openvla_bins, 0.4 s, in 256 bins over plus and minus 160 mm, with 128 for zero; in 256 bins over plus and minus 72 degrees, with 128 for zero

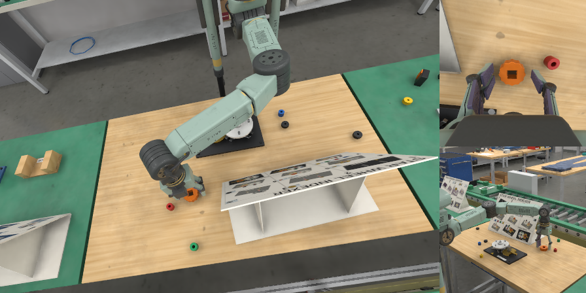R -99 148 681, 14 48 86, -95 30 -1, 72. Base. Camera 674, -14 -48 -86

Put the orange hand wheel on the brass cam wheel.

128 129 131 128 128 128 69 128 128 128
